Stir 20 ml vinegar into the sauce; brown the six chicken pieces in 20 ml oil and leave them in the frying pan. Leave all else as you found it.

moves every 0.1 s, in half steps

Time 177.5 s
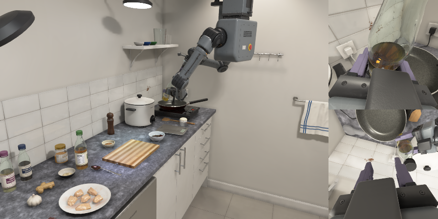C516 R538577802459584536484532407052e629562820 L511618804466513593591530529060e530573673

L528492601504532518500
L524494587503528515500e495486582
L521496569502522513500
L510496540501512507500
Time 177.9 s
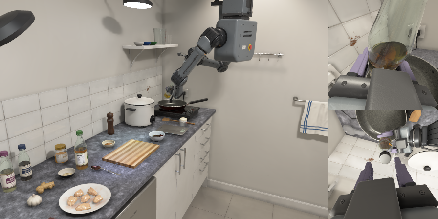C516 R538577802459584536484532407052e629562820 L517616823485507599591541511060e529570691

L502498513499504502500
hold
hold
hold
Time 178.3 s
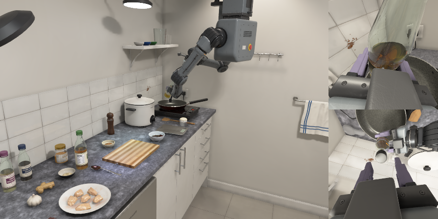C516 R538577802459584536485532407052e629562820 L518616825487508599591541509060e529570692

hold
hold
hold
L499496502
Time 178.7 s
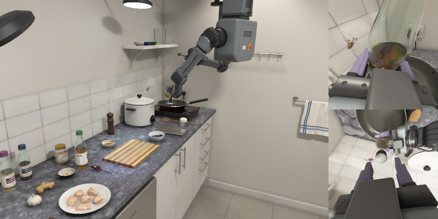C516 R538577802459584536485532407052e629562820 L518616825487508599591541509060e529570692

hold
hold
hold
R492510509498500499500
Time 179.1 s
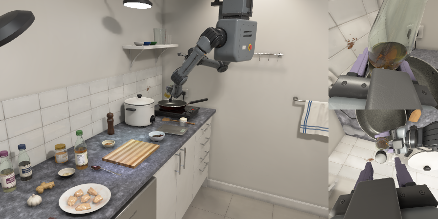C516 R538577802459584536485532407052e629562820 L518616825487508599591541509060e529570692

R486520517496498500500
R484528521496498500500
R484532521
R484530516500500500500
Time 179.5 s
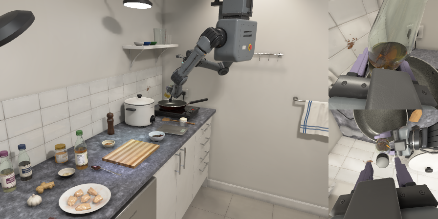C516 R534583806459585533486530406052e630568813 L518616825487508599591541509060e529570692

R487524511
R493514505500500500500
hold
hold
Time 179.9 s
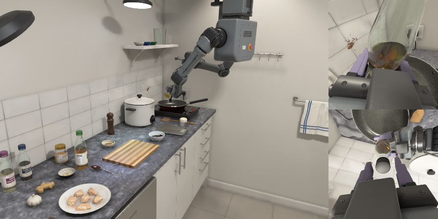C516 R533586808459585533486530406052e630571809 L518616825487508599591541509060e529570692

R500500500500500500460
R500500500500500500460
R500500500500500500460
hold
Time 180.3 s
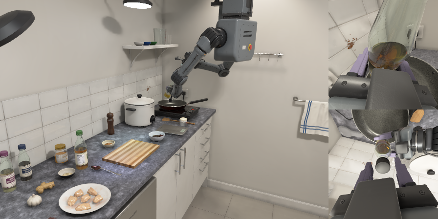C516 R533586808459585533486530406052e630571809 L518616825487508599591541509060e529570692

hold
R499500502500500500462
hold
hold
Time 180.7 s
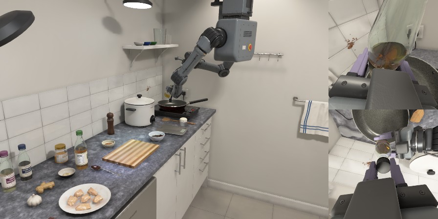C516 R533586808459585533486530406032e630571809 L518616825487508599591541509060e529570692

R500498500503496499500
R500498500512476491500
R500500500522454481500 L500500500
R498500499533432475500
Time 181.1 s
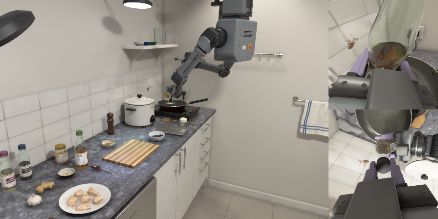C516 R533586808459585533504538407032e631572808 L518616825486507599591541510060e530570692

R499498502540418470500 L500498500499504502500
R500498500542412466500
R499498502542412466500 L499498502
R500498500543414469500
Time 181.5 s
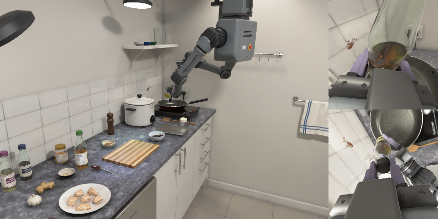C516 R533586808459585533566553446032e634575804 L517616825488508599591541508060e529570692

R500498500541414468500
R500498500542414466500
R498498499542412466500
R500498500541412468500
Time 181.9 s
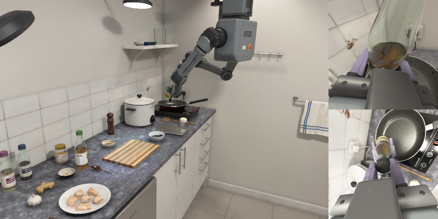C516 R533586808459585533591538516032e636577800 L517616825488508599591541508060e529570692

R501498498541414468500
R501498498542414466500
R500498500542414466500
R500498500542414466500
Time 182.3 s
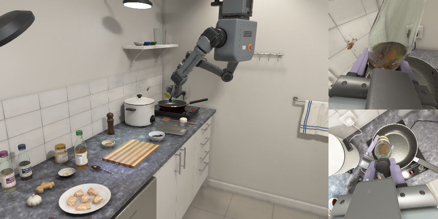C516 R533586808459585533564501577032e637579796 L517616825488508599591542508060e529570692

R501498498542414466500
R501498498542414466500
R500498500540414465500 L499498502500498500500
R500498500540414465500
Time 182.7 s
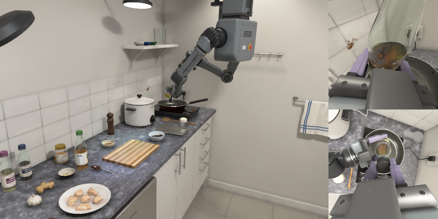C516 R533586808458584533509467594032e636581791 L518616825487507599591541508060e529570692

R501498498542414466500
R501498498542414466500
R500498500540414465500
R500498500540414465500
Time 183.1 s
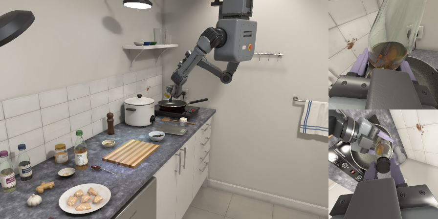C516 R533585808458585533436447555032e633581786 L518616825487507599591541509060e529570692

R500498500542414466500
R501498498542414466500
R501498498543414465500
R500498500543414465500
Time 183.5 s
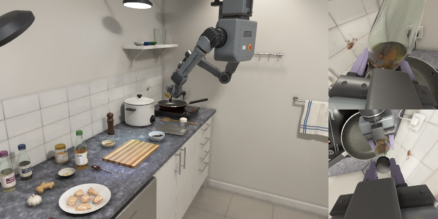C516 R533585807459585533409461485032e629581781 L517616825487507599591541509060e529570692

R500498500538420469500
R503498499524450482500
R503496499 L500498500
hold
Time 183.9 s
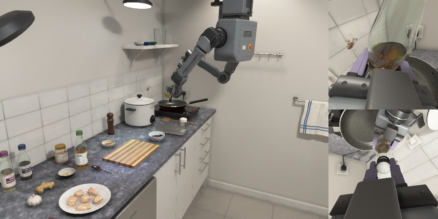C516 R534585807459585533418481446032e626581777 L518616825487508599591541509060e529570692

hold
hold
R508482493497504501500
R516468488494512503500
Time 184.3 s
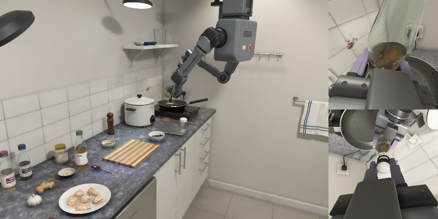C516 R534583807459585533418480447032e626581775 L517616825487508599591541509060e529570692

R510476490486530513500e508504493
R504490498479546518500e518506521 L498498496
R502496501475552520500e516504521 L488494480
R499498497474554522500 L474494453
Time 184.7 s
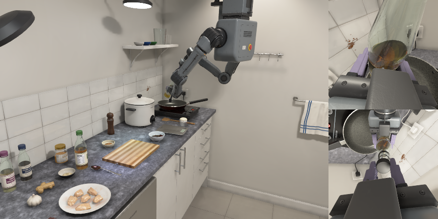C516 R536580806459585533409464478032e628582776 L517616823487507599591541509060e528570690

R499498497475554520500 L459494426
R502498501475554520500 L457492414501500498500
R500498500475552520500 L464496406498496495500e472482415
R500498500475550520500 L477506402496490491500e482484414
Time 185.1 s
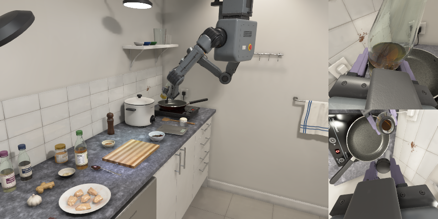C516 R536579805459585533416450523032e631582780 L508615805485509599591540510060e522567673

R501498498479540516500 L491516398494486485500e495488415
R503498499487528511500 L500520399494484483500
R500498500493514505500 L502522398492484482500
L504524399492484482500
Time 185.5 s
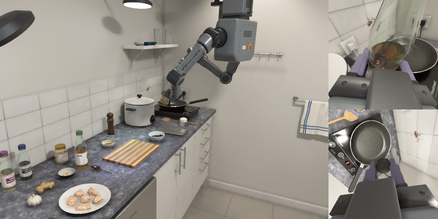C516 R536579805459585533429447547032e632582781 L508620782476517595594529519060e522564654

L501522400492482482500
L504524399492482482500
L504524399492482482500e508474438
R500500500500502500500 L505524397492482482500e506470441
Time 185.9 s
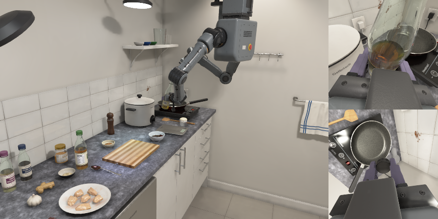C516 R536579805459585532429448547032e631582781 L508625759466528590594517530060e524559639

L503522396492484482500
L505526397492484482500
L503528401494484483500
L504536408494484483500
